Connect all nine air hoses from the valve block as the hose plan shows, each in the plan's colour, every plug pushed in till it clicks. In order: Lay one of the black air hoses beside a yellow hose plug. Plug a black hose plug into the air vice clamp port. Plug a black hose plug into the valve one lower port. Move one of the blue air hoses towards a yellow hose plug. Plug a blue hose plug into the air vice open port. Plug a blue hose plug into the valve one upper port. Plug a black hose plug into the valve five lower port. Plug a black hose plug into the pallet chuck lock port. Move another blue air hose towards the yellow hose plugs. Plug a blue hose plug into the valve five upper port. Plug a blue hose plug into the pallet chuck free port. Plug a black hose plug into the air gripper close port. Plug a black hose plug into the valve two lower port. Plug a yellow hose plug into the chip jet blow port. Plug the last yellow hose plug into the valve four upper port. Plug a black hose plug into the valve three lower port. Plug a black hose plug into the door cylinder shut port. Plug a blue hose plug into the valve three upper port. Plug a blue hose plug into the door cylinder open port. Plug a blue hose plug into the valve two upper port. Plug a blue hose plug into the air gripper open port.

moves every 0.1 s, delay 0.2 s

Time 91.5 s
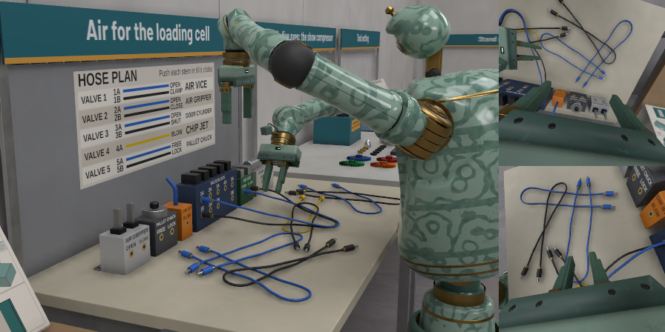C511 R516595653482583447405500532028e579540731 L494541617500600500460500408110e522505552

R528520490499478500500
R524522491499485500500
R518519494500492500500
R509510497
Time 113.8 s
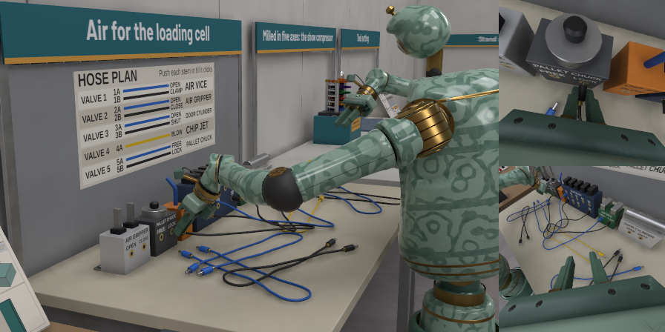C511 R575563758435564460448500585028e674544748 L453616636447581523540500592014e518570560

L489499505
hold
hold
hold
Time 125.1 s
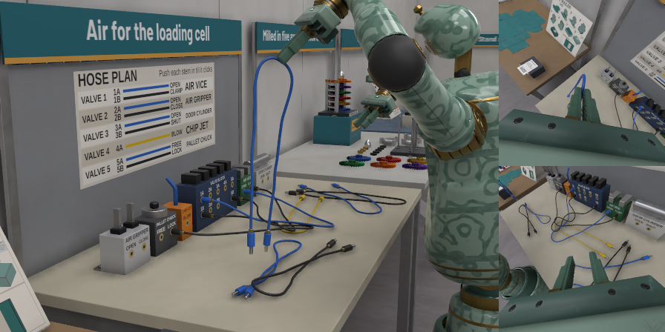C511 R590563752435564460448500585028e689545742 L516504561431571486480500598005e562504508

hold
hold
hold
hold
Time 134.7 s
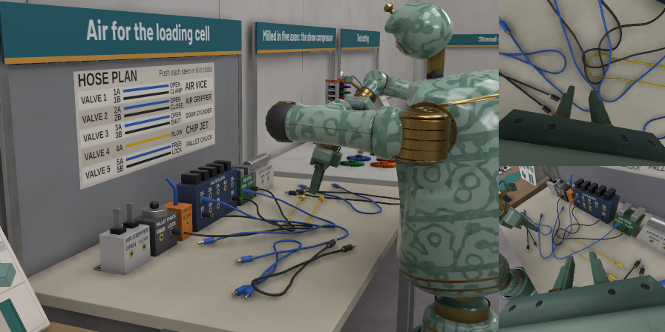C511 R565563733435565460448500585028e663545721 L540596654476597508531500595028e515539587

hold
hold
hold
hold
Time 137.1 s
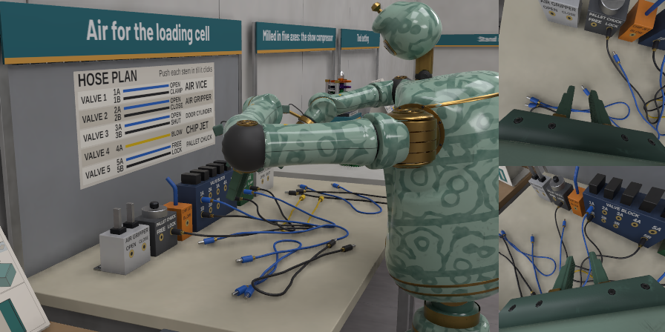C511 R514584678438574475463500593028e609531726 L487584598468594515542500591028e501542515

R465516463501505497500 L464492460500502502500
R464517464501505497500 L466490460500502503500
R466519466501505497500e448505472 L469489458501503503500
R471524470502506496500 L476487455502503503500
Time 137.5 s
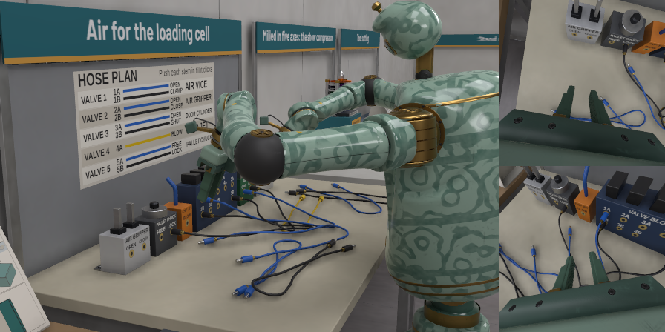C511 R500591662439577480469500595028e585532717 L472580581466593518546500589028e508543500

R476528475502507496500 L483485452502504503500
R483526482501506497500 L495482451502505504500
R489520489501505497500 L505481452502505504500
R495509495 L516480455502505504500
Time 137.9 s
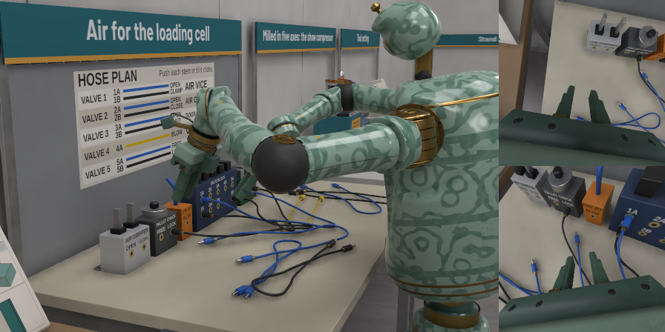C511 R489601650443581486477500597028e569537705 L463574562463590522551499586028e518542485

L524481457502505503500
L531482460502505503500
L535482463503505503500
R500500500 L536482464503505503500
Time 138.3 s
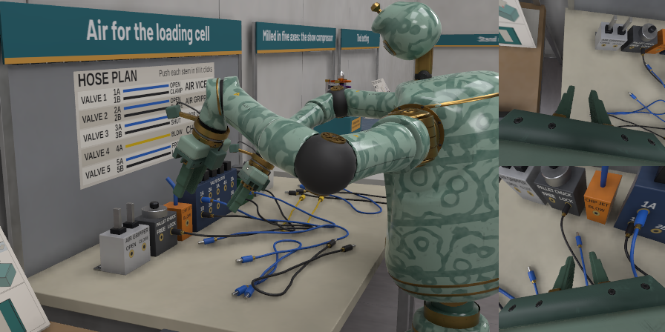C511 R486605648444582488480500598028e567538703 L470566543460587528557500582028e537538470

L536483465503505502500e558494479
L535483466502505502500e555499485
L533484468502504502500e551503490
L527488475502503501500
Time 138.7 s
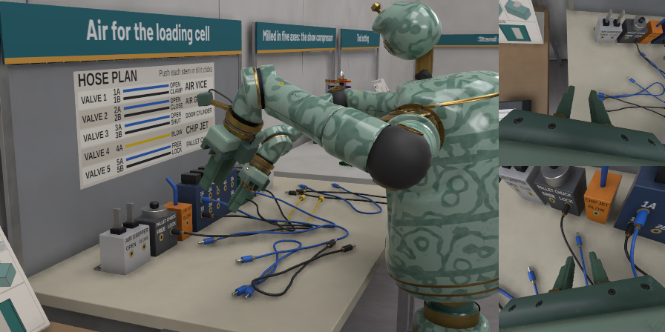C511 R486605648444582488480500598028e567538703 L487558526457584535563500577028e562535461

L519492483502503500500
L510496491501502500500
hold
hold
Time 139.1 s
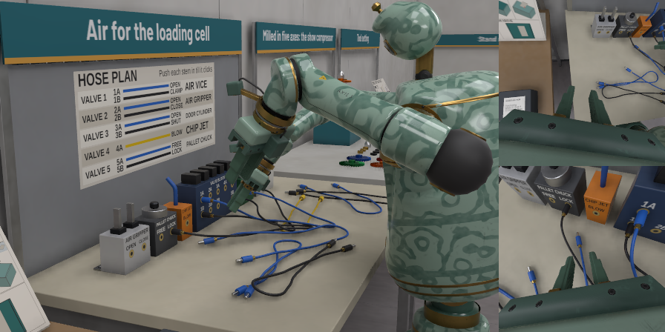C511 R486605648444582488480500598028e567538703 L496554518457582538566500575028e576537460

hold
R494506498
R487514496
R478523493
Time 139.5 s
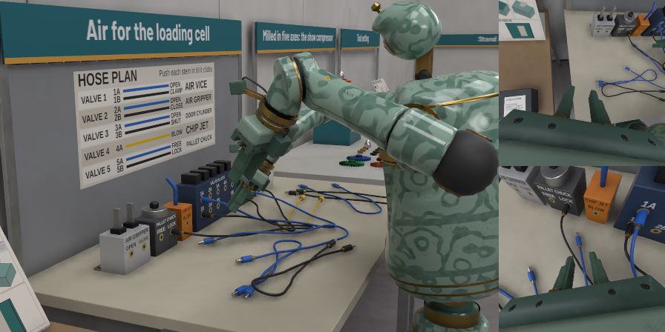C511 R486605648444582488480500598028e566539702 L496554518457582538566500575028e575537460

R472529491
R473532491
R478529493500499501500
R487523496
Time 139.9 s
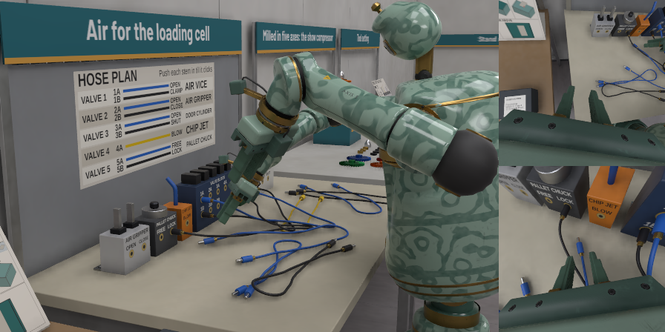C511 R475618644444582488480500598028e559548693 L496555518457582538566500575028e575537460

R495516498
R500512500
R501509500
R501506500
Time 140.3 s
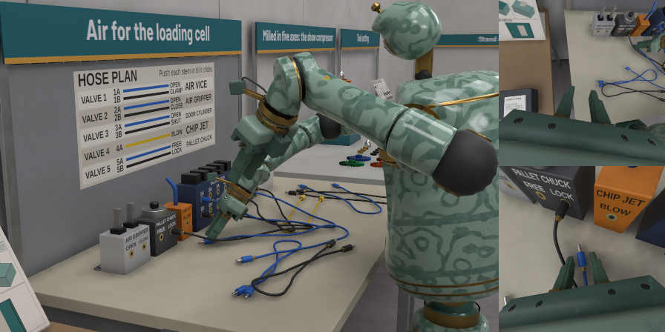C511 R472625643444582488479500598028e557554689 L496554518457582538566500575028e575537460

hold
hold
hold
R501498499500501499491e498495499
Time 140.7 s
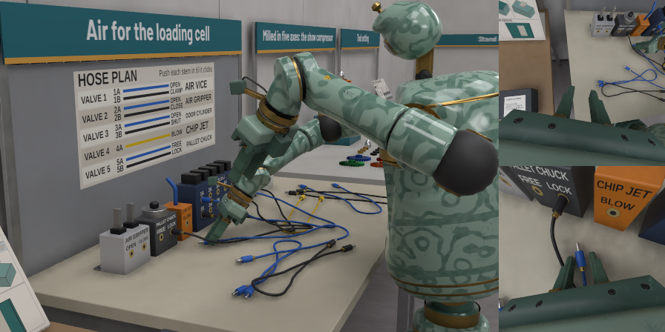C511 R472626643444582488479500598028e558555689 L496554518457582538566500575028e575537460

R501496499500502499486e498493499
R501495499500502500500
R501497499500501500497
R500500500
R500502500
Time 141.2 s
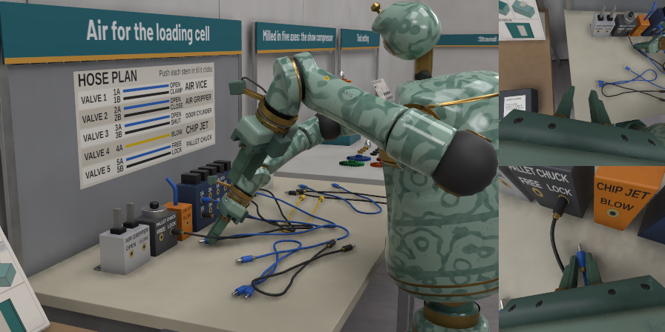C511 R472625642444582489481500598015e557553688 L496554518457582538566500575028e575537460

R500503500500500500496
R500503500500500500509
hold
hold
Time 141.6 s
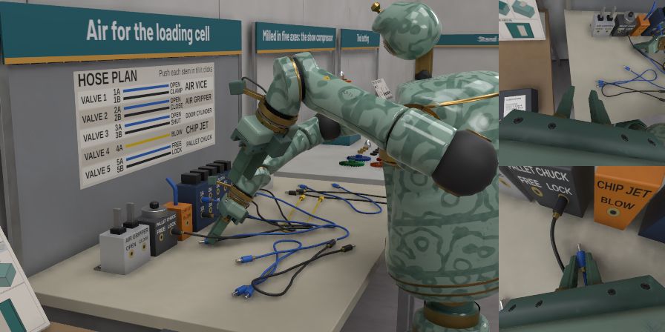C511 R472626642444582489481500598015e557553688 L496554518457582538566500575028e575537460

R501501500500500500500
R501501500500500500490
hold
hold
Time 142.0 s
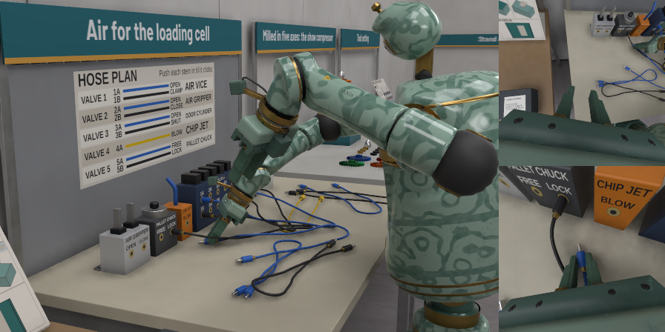C511 R472626642443582489481500598015e557554688 L496554518457582538566500575028e575537460

hold
R501496501
R503487503500502500500
R504473506500503500500
R505460509500505500500
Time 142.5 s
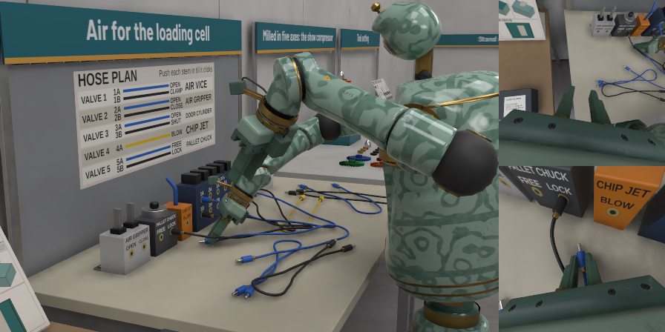C511 R472624643443582490482500598014e557552689 L496555518457582538566500575028e575537460

R507452512500506500500
R508449513500506499500
R511451519500507499500
R514457528500508500500e518468519
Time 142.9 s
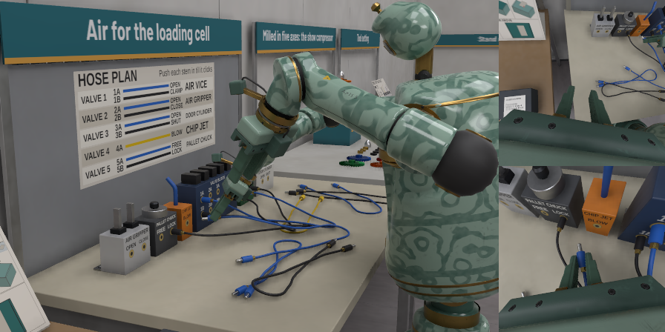C511 R475606647443582494490500599014e560540695 L496554518457582538566500575028e575537460

R518468538500509500500
R521481545500509499500
R524492550500509499500
R524497552500509500500
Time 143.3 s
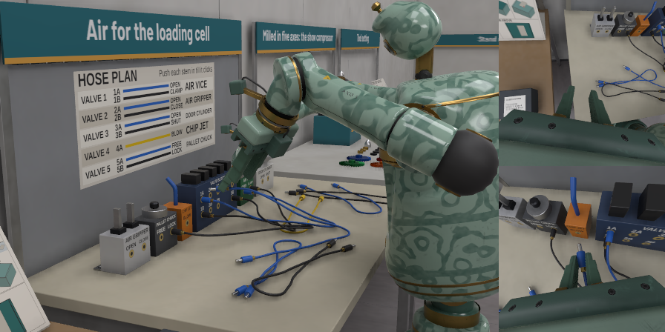C511 R482592662442582501502500600014e569531705 L496554518457582538566500575028e575537460

R524499552500509500500
R524500551500509499500
R524500550500508499500e532498518
R523501551500508500500e532499516
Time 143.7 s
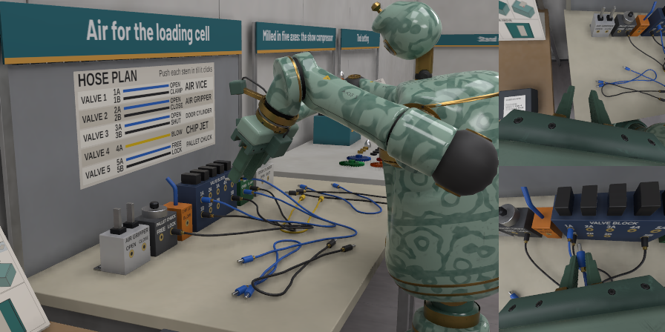C511 R491591684443582508515500599014e583531716 L496554518457582538566500575028e575537460

R521504552500509500500
R517509552501510500500
R509518547501510500500
R500527538500510500500
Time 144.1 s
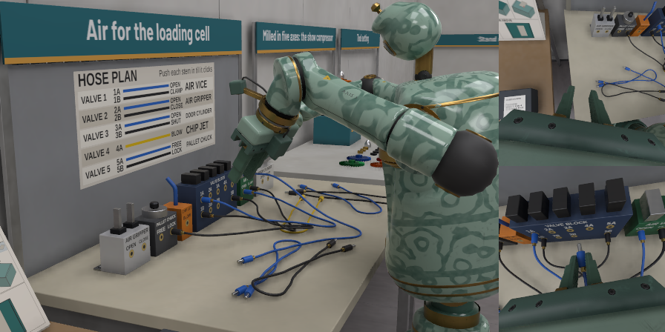C511 R499593706445582515527500596014e596532722 L496554518457582538566500575028e575537460

R494529529500508500500
R494523520501506500500
R496513511501504500500
R499505504
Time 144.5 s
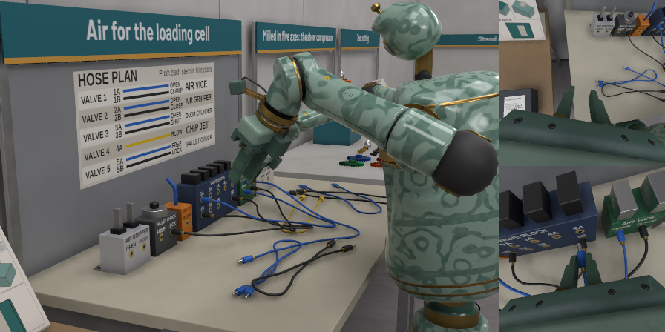C511 R498604719447582522538500592014e595538722 L496554518457582538566500575028e575537460

hold
hold
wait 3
R499499499
hold
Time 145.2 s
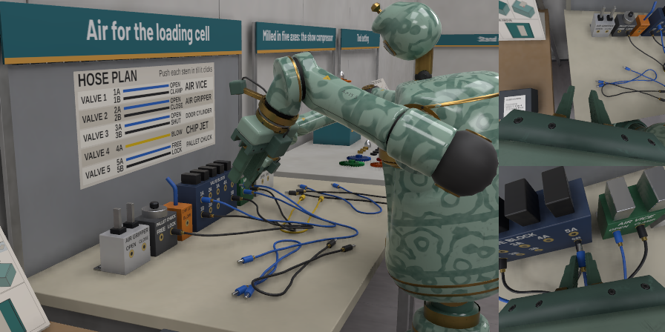C511 R497606720447582523540500592014e594539722 L496554518457582538566500575028e575537460

hold
hold
R494499500500500501500
R487498501501499503500
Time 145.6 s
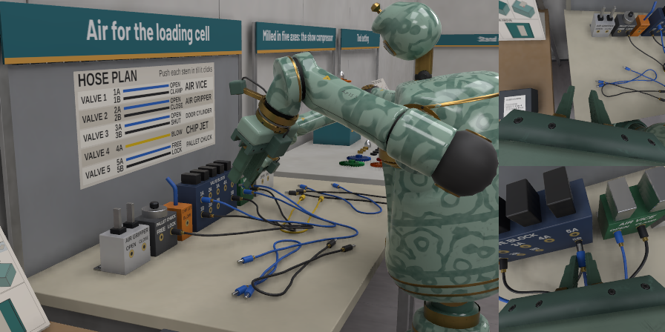C511 R497606720447582523540500592014e594539722 L496554518457582538566500575028e575537460

R487498502
R491499503
R493499503e494498497
R492499503e492497496
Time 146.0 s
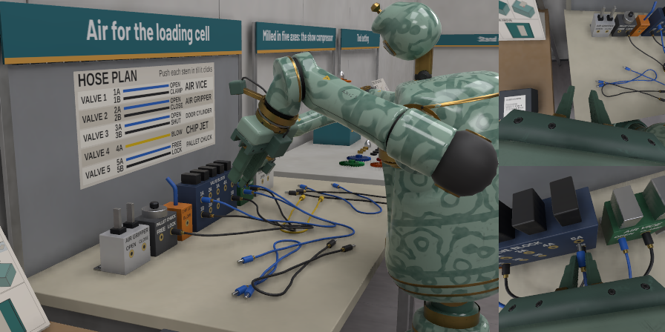C511 R492606721445580523539500592014e591540721 L496554518457582538566500575028e575537460

R492499503
R491499504
R489499505
R490499505501500502500
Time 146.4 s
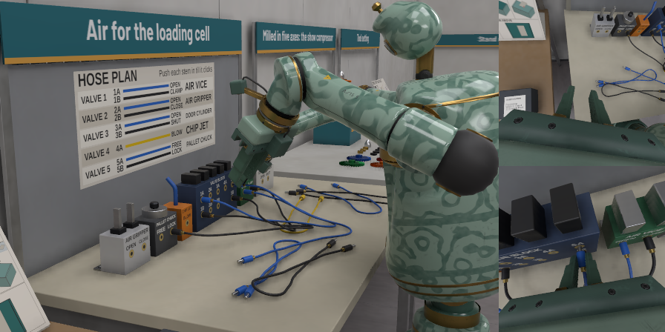C511 R489606722446581523539500592014e588539719 L496554518457582538566500575028e575537460

R489499505
R488499506
hold
hold
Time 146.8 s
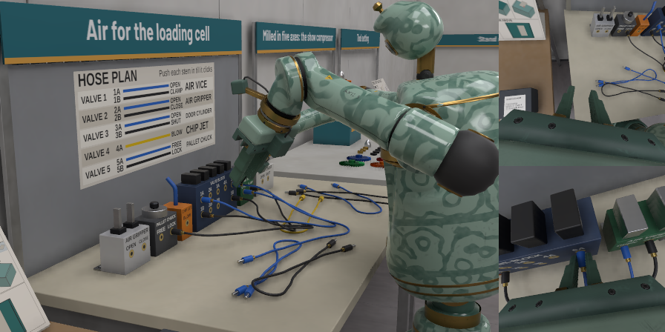C511 R488606723446581523539500592014e586540718 L496554518457582538566500575028e575537460

hold
hold
R495499502
R498499501501500502514
R498499500
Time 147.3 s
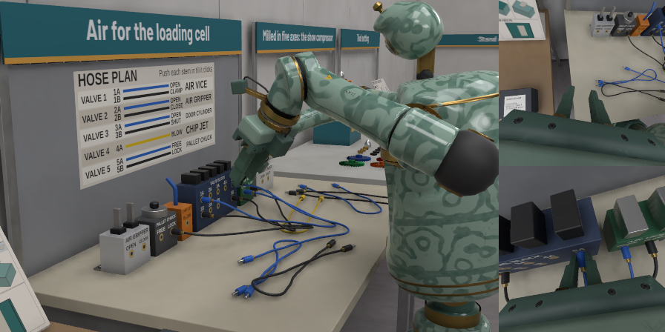C511 R488606723446581523539500592014e587540718 L496554518457582538566500575028e575537460

hold
hold
R502498500
R502494500
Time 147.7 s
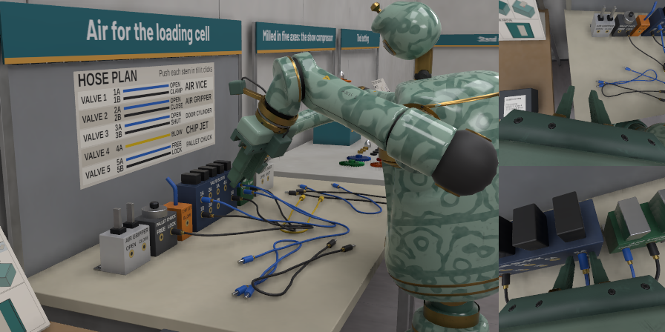C511 R487605723445580524539500592028e587540718 L496554518457582538566500575028e575537460

R503489499 L500500501
R509487496 L496502508500497500500
R517488492 L492506518500494500500
R528487488 L486511531500491500500
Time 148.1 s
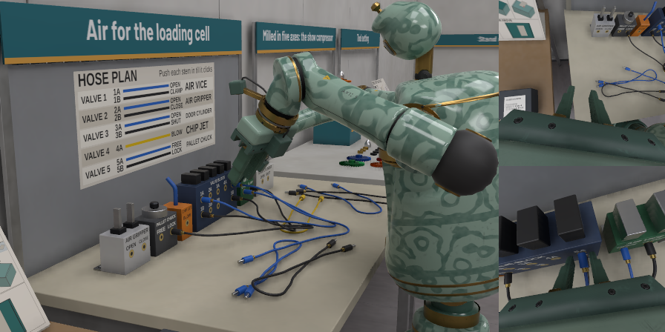C511 R489602722444580524539500592028e589538720 L495555520457582537565500576028e574536460

R537483485500498501500 L481514540500489500500
R544479488500494501500 L478516545500487501500
R546477493501490502500e555491512 L478517548500486501500
R544476500501485503500 L478517549500486501500
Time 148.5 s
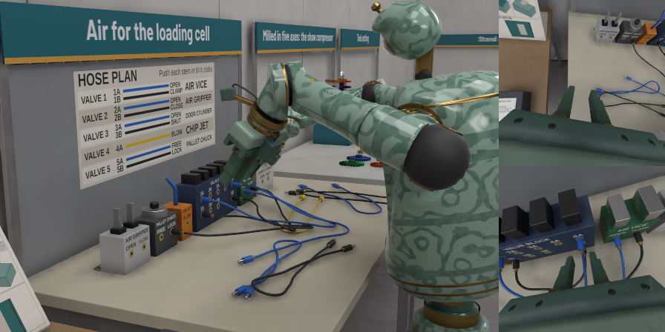C511 R501596717443579523537500593028e603535725 L489560532453582532555499584028e557535463

R541478504500482503500 L477517548500486501500
R538478507500481504500 L477517548500485501500e435516544
R537478508500482504500 L479517548500485501500
R537478509500482504500 L481517549500485501500
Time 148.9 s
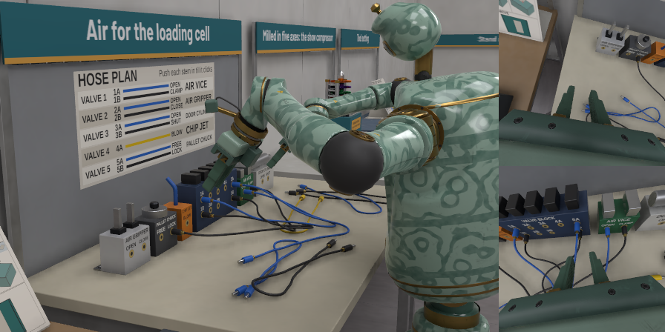C511 R519587718436576511517500599028e628535727 L479567552447582521537500593028e528541477

R537479509500481504500 L485519550500484501500
R536479509500481504500 L493519550500483501500
R537479508499481504500 L502520549500481501500
R537478508498481505500 L513520546500480501500
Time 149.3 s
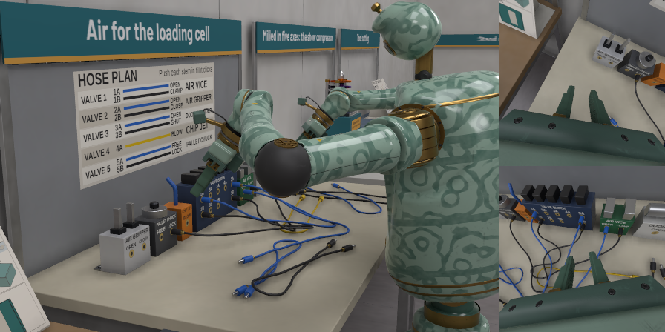C511 R536577723431572491487499599028e647540724 L471576575444582507512500599028e507546500

R538478508498480505500 L523519543500480501500
R537479508499481504500 L534517538500481500500
R534480507498483504500 L542515533500481500500
R527483505498486503500 L547514528501481500500
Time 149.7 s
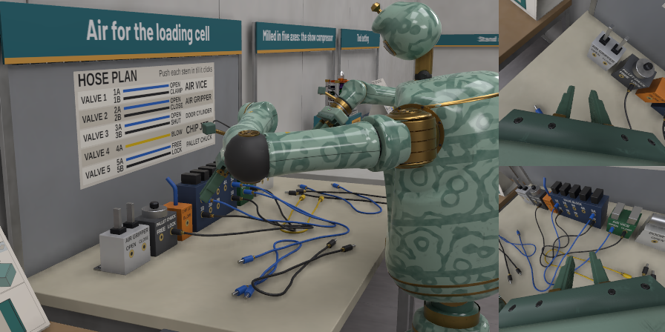C511 R552568727432567471461500592028e658544720 L479585594444582491483500599028e498542527

R520488504499490502500 L549514525501482500500
R511494502499494501500 L548515524500482500500
L546518525500482499500
R500499500 L537524528500484499500
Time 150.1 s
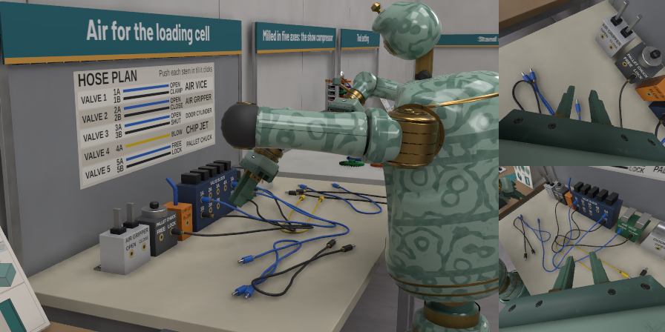C511 R560563728434564461449500586028e660545719 L496590604447582478461500592028e500531553

L526529528501487499500
L514527522501491499500e512522531
L506521516501494499500
L502511508501497500500
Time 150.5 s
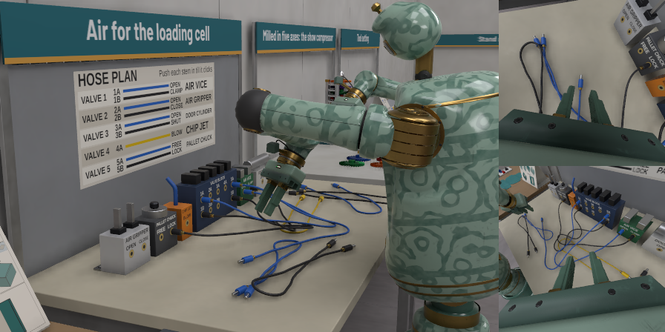C511 R561563729435564459447500585028e660545719 L510601615453582466442500581028e506533573

hold
hold
hold
L495507495500500499500
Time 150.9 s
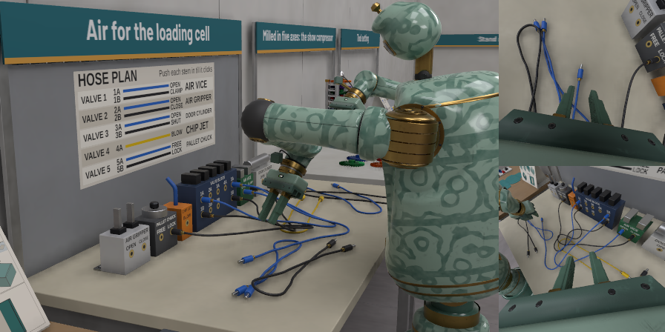C511 R561563729435564459447500585028e660544719 L511605618454582465438500579028e507536575

L490514490500499499500
L482523483500498500500
L478530479500498500500
L478532479500498500500
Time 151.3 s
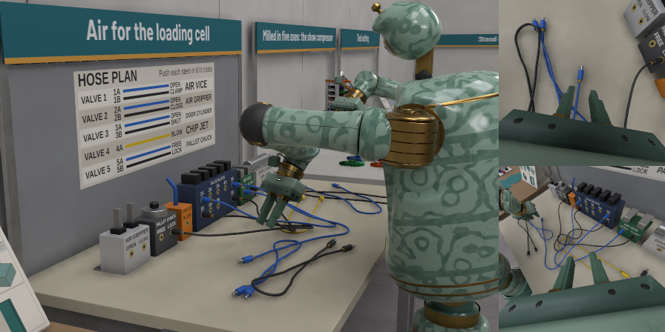C511 R561563729435564459447500585028e660544719 L508609616455582464438500578028e505541571

L482529482500498500500e495527480
Re500503500 L489522489e498522487
L496517495
L500512500
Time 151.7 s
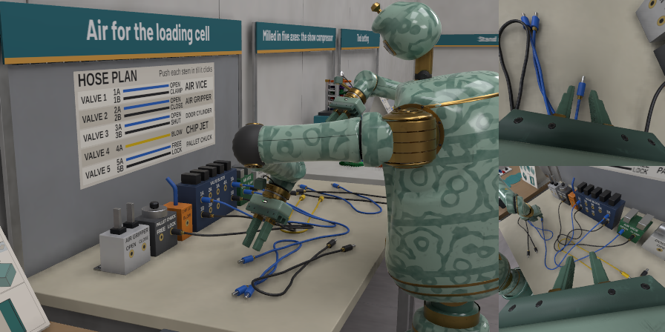C511 R560563729435564460447500585028e660545719 L499623607457582463435501576028e502552563

L501509500
hold
hold
hold
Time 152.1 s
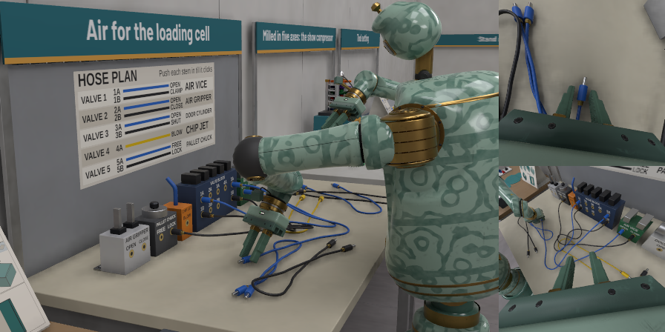C511 R561563729435564459447500585028e659545719 L499626607456582463435500576028e503555563

L500498500500501500491
L500496501500501500486
L500495501
hold
